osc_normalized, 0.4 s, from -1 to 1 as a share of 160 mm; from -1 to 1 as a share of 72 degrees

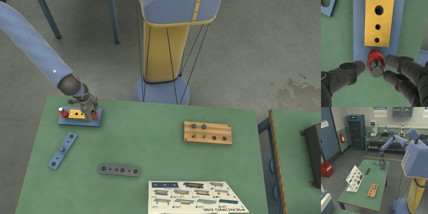R 484 -530 108, -3 2 -100, -98 19 3, 31, tips 0 -27 176, 15 26 178, -15 26 178. Base. Camera 1015 -320 1323, -39 13 -91, 15 99 7

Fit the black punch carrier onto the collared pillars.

[0.104, 0.043, 0.276, -0.019, -0.025, 0.000, 0.15, 0.000, -0.097, 0.000, 0.000, 0.097, 0.000, 0.000, 0.097, 0.000, 0.000, 0.000, 0.000]
